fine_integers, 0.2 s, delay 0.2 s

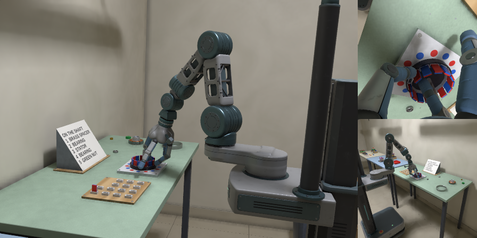R 505 -146 49, 27 -5 -96, 94 -18 28, 12, tips 0 -16 157, 105 0 152, 0 16 158, -105 0 152. Base. Camera 106 1176 456, 22 -96 -16, -97 -23 5
50486,-14624,4876,22477,18513,2655,1243,0,-1562,15731,10537,0,15191,0,1581,15794,-10545,0,15190,0,0,0

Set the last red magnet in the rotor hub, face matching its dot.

50485,-14629,5630,22478,18508,2647,1437,0,-1645,15730,12319,0,13886,0,1677,15702,-12285,0,13991,9,0,0
